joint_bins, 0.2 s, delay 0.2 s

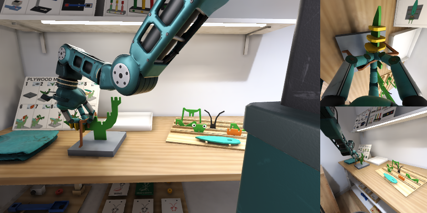R joints -47 37 72 13 -98 90, 483 362 876, 46 -18 -87, 60 -66 46, 1, tips 0 -7 151, 6 3 151, -12 7 153. Torso joints 675. Base. Camera -142 180 1073, 95 -18 -24, -19 -98 0

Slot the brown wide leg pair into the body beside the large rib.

128 128 126 128 130 128 13 128 128 128 128 128 128 128 128 128 128 128 128 128
